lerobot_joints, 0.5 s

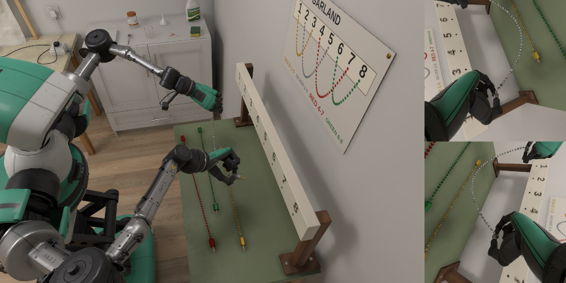R joints 130 43 -112 113 54 -53 4, 614 -101 190, 67 -42 -62, 44 89 -12, 4, tips 18 33 107, 19 59 108, 6 45 62, -10 43 56, -22 42 51. L joints 139 61 -122 115 59 -46 -10, 620 244 193, 63 48 -61, -52 84 12, 4, tips 18 -33 107, 19 -59 108, 6 -45 63, -10 -43 56, -22 -42 51. Torso joints 171. Base. Camera 473 -562 869, 10 67 -73, 99 -17 -2
{"right_j1.pos": 130.3, "right_j2.pos": 42.6, "right_j3.pos": -111.7, "right_j4.pos": 113.2, "right_j5.pos": 53.9, "right_j6.pos": -52.7, "right_j7.pos": 4.2, "right_grip.pos": 4, "right_thumb_x.pos": 18.1, "right_thumb_y.pos": 32.9, "right_thumb_z.pos": 106.7, "right_index_x.pos": 19.4, "right_index_y.pos": 58.8, "right_index_z.pos": 108.2, "right_middle_x.pos": 6.3, "right_middle_y.pos": 45.4, "right_middle_z.pos": 62.3, "right_ring_x.pos": -10.4, "right_ring_y.pos": 43.0, "right_ring_z.pos": 55.7, "right_little_x.pos": -22.0, "right_little_y.pos": 41.7, "right_little_z.pos": 51.0, "left_j1.pos": 139.3, "left_j2.pos": 61.4, "left_j3.pos": -122.4, "left_j4.pos": 115.0, "left_j5.pos": 58.8, "left_j6.pos": -45.8, "left_j7.pos": -9.8, "left_grip.pos": 4, "left_thumb_x.pos": 18.1, "left_thumb_y.pos": -32.7, "left_thumb_z.pos": 106.8, "left_index_x.pos": 18.5, "left_index_y.pos": -58.8, "left_index_z.pos": 108.3, "left_middle_x.pos": 6.2, "left_middle_y.pos": -44.7, "left_middle_z.pos": 63.0, "left_ring_x.pos": -10.1, "left_ring_y.pos": -43.4, "left_ring_z.pos": 55.7, "left_little_x.pos": -21.9, "left_little_y.pos": -41.9, "left_little_z.pos": 51.0, "t1.pos": 171.2, "forward.pos": 0.0, "left.pos": 0.0, "turn_left.pos": 0.0}

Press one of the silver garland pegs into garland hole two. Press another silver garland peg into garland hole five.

{"right_j1.pos": 132.2, "right_j2.pos": 40.5, "right_j3.pos": -108.3, "right_j4.pos": 105.1, "right_j5.pos": 76.0, "right_j6.pos": -39.9, "right_j7.pos": -24.8, "right_grip.pos": 0, "right_thumb_x.pos": 20.1, "right_thumb_y.pos": 50.9, "right_thumb_z.pos": 95.7, "right_index_x.pos": 21.4, "right_index_y.pos": 41.8, "right_index_z.pos": 97.2, "right_middle_x.pos": 6.3, "right_middle_y.pos": 45.5, "right_middle_z.pos": 62.2, "right_ring_x.pos": -10.5, "right_ring_y.pos": 43.2, "right_ring_z.pos": 55.3, "right_little_x.pos": -21.6, "right_little_y.pos": 41.7, "right_little_z.pos": 51.1, "left_j1.pos": 140.0, "left_j2.pos": 62.4, "left_j3.pos": -117.8, "left_j4.pos": 107.6, "left_j5.pos": 92.5, "left_j6.pos": -37.2, "left_j7.pos": -52.1, "left_grip.pos": 0, "left_thumb_x.pos": 19.0, "left_thumb_y.pos": -50.6, "left_thumb_z.pos": 95.8, "left_index_x.pos": 22.1, "left_index_y.pos": -40.9, "left_index_z.pos": 96.3, "left_middle_x.pos": 6.2, "left_middle_y.pos": -44.8, "left_middle_z.pos": 63.1, "left_ring_x.pos": -10.2, "left_ring_y.pos": -43.7, "left_ring_z.pos": 55.5, "left_little_x.pos": -21.5, "left_little_y.pos": -41.9, "left_little_z.pos": 51.0, "t1.pos": 171.5, "forward.pos": 0.0, "left.pos": -0.2, "turn_left.pos": 0.0}
